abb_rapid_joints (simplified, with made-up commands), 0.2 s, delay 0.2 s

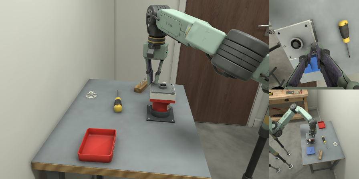R joints -35 111 78 107 66 95 -140, 642 -174 140, 0 0 -100, 91 -42 0, 13. Torso joints 584. Base. Camera 804 616 473, -10 -90 -43, -99 9 4
MoveAbsJ [-34.9,111.5,77.9,106.5,66.0,95.0,-139.8], v10, fine, tool0;
g_MoveTo 13.1;
Set_torso [584.2];
Set_base [0.0,0.0,0.0];

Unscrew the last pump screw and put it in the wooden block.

MoveAbsJ [-34.3,109.3,76.3,106.4,67.8,97.0,-122.2], v50, fine, tool0;
g_MoveTo 14.9;
Set_base [-0.1,0.1,0.0];
